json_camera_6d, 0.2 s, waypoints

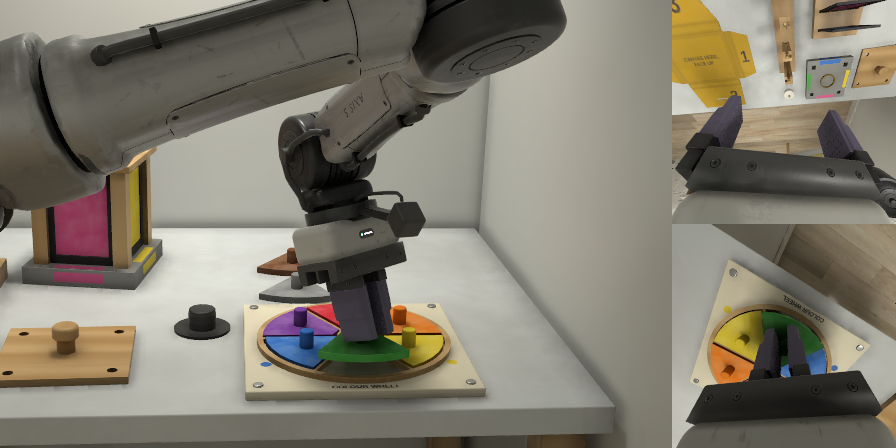R 29 97 978, 22 98 3, -71 18 -68, 12. L -567 -162 965, -1 96 29, 98 7 -17, 94. Camera 420, 3 -96 -28
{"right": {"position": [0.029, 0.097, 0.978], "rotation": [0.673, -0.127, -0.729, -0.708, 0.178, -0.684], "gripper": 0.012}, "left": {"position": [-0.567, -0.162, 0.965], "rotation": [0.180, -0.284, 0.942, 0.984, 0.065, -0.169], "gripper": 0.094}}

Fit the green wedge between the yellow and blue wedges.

{"right": {"position": [0.028, 0.107, 0.980], "rotation": [0.673, -0.126, -0.729, -0.707, 0.179, -0.684], "gripper": 0.000}, "left": {"position": [-0.568, -0.162, 0.965], "rotation": [0.180, -0.284, 0.942, 0.984, 0.065, -0.168], "gripper": 0.094}}
